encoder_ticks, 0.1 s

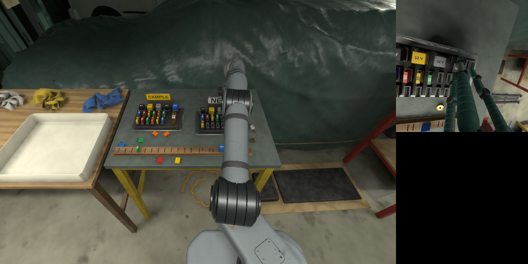R joints -32 38 69 35 -24 67 -81, 799 -14 77, 31 -12 -94, 80 -50 33, 41. Torso joints 794. Base. Head 0 49. Camera 18 169 765, 66 0 -75, 0 -100 0
1689,2483,2839,2445,1774,2806,1125,41,794,0,0,2048,2049,2603

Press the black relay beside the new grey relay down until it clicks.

1710,2457,2844,2431,1770,2816,1127,41,794,0,0,2048,2049,2603
